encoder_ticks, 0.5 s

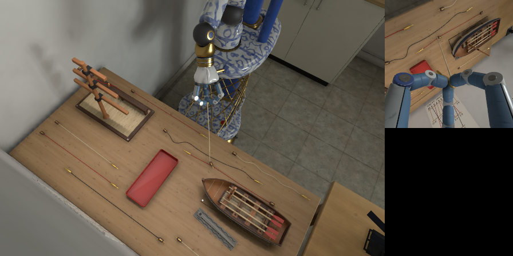R joints -21 8 -12 116 40 34 -58, 526 169 304, 40 41 -82, 66 49 57, 6, tips 0 -11 130, 11 4 131, -10 4 131. Torso joints 589. Base. Camera 1043 387 1152, -42 -22 -88, -55 83 6
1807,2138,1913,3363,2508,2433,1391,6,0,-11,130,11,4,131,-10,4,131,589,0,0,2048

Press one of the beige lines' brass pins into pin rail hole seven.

1926,2128,1862,3372,2551,2529,1220,0,0,-11,131,6,2,128,-4,3,128,589,0,0,2048
